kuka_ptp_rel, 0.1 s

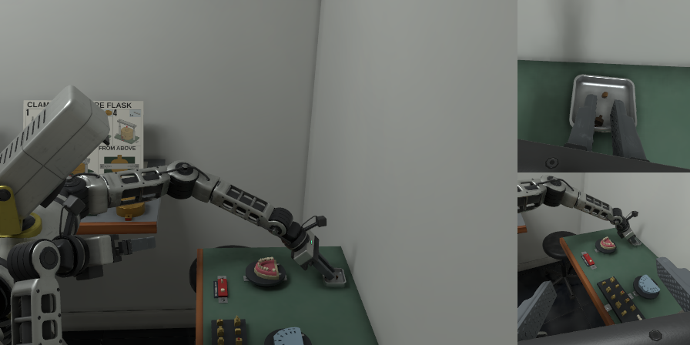R joints 68 40 -12 140 -82 83 2, 296 -68 366, 36 85 -39, 90 -20 38, 110. L joints 86 45 -108 54 -93 27 18, 697 401 25, 71 1 -70, 1 -100 0, 17. Torso joints 378. Camera 647 -926 975, -11 89 -44, 99 14 4

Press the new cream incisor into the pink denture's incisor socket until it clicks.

; hold
